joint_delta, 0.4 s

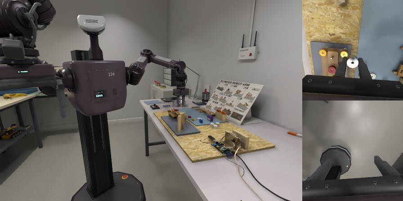R joints -12 139 27 106 -80 48 128, 425 -323 298, 0 0 -100, 0 -100 0, 110. L joints 49 133 -67 117 -69 19 54, 191 566 114, 0 1 -100, 50 87 1, 27. Torso joints 591. Base. Camera 847 -339 410, -72 66 -23, 68 73 -3

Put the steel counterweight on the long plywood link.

R500502500498499502498500 L540570485621502494547473 T499 B500500500
